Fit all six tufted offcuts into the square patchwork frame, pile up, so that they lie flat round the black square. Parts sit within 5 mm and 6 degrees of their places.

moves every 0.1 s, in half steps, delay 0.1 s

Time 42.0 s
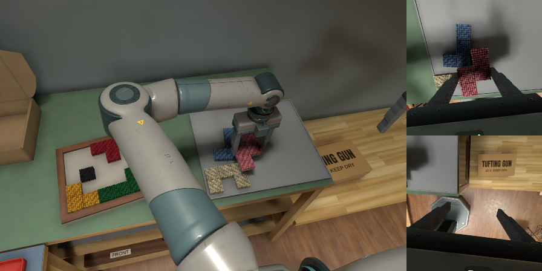C554 R639640362500600500599500513128e717594339 L537685370500600500596500527088e459607338

L328498482500494500500
L328498482e396494387
L328498482501496501500
L328498482500496503500
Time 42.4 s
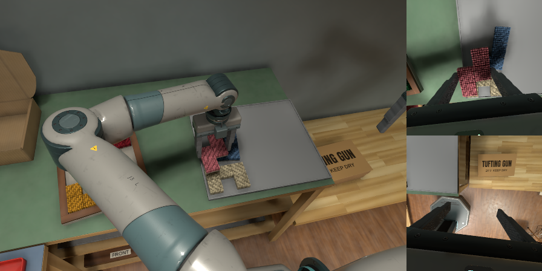C554 R638640362500600500599500513128e717594339 L505685367501600500595499530088e434607314

L328500482500494503500
L328500482
L327502484500494500500
L329506484e454498404
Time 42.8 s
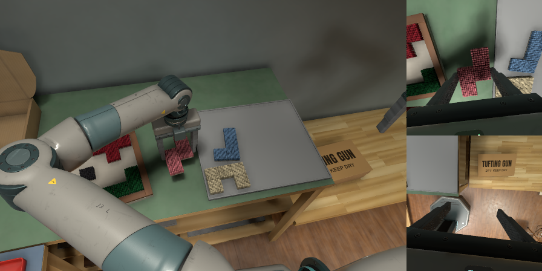C554 R638640362500600500599500513128e717594339 L480685365500600500595500532088e425607300

L329510484501494501500
L341514484
L355516485500496503500
L390516488
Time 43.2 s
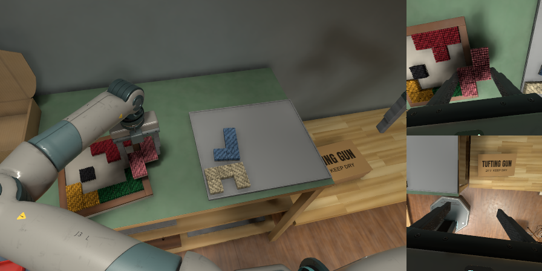C554 R638640362500600500599500513128e717594339 L452687362501600500594499535088e419607284

L430512493
L465506497501498501500
hold
hold
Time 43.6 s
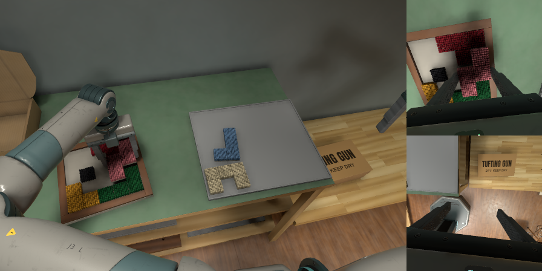C554 R638640362500600500599500513128e717594339 L438689361500600500593500536088e417609279

hold
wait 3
L504498499
hold
L504498499
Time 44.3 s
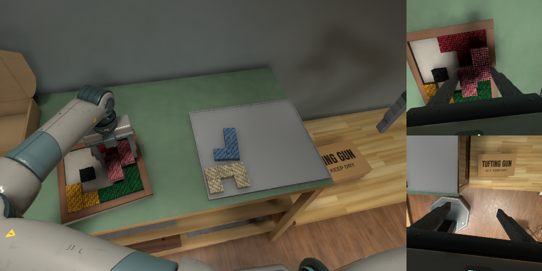C554 R638640362500600500599500513128e717594339 L437689361500600500593500537088e417609279

L504496499
hold
hold
hold
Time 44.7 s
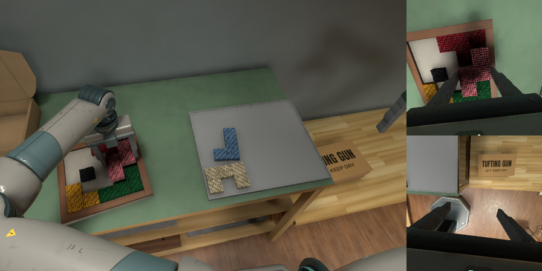C554 R638640362500600500599500513128e717594339 L438689361500600500593500536088e417609279

L501508499
L500518497
L500528497
L500530497
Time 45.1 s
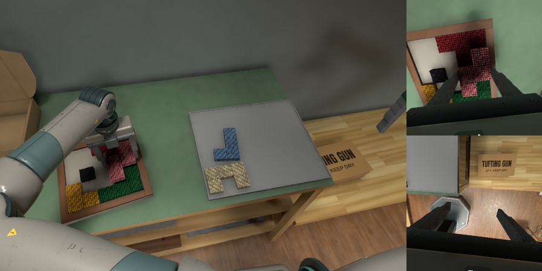C554 R638640362500600500599500513128e717594339 L438692361500600500593500536088e417609279

L501528499
L501526499
L501516499
L501508499
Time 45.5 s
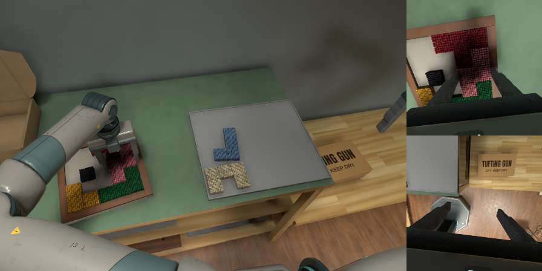C554 R638640362500600500599500513128e717594339 L437696361500600500593500537088e417611280

hold
hold
L501498499500502500510
L501498499500502500506
hold
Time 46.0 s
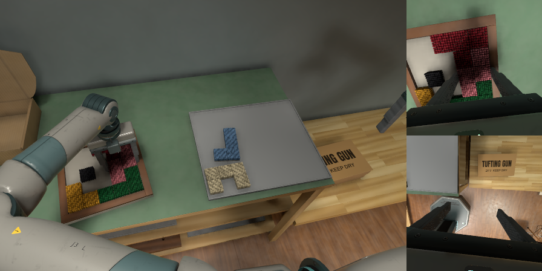C554 R638640362500600500599500513128e717594339 L437697361500600500593500536096e417611280

hold
L501496499
L501486499
L504472499
L511460501
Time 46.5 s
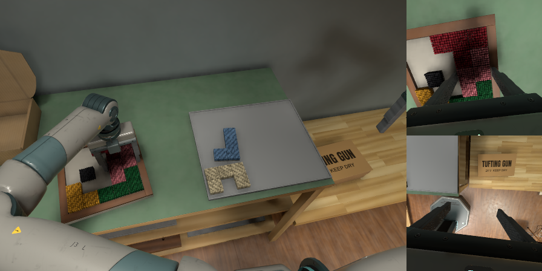C554 R638640362500600500599500513128e717594339 L438697361500600500593500536094e417611280

L525454504500502500500e502482511
L557458513500504500500e508480530
L594462523500508500462
L630474531500512500500
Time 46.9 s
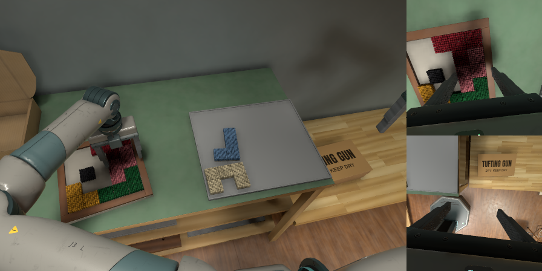C554 R638640361500600500599500513128e717594339 L443690362500600500594500534091e418608283

L648484536500514500500
L658492538500516500500
L661496538500516500500
L662498537500516500500e561502612
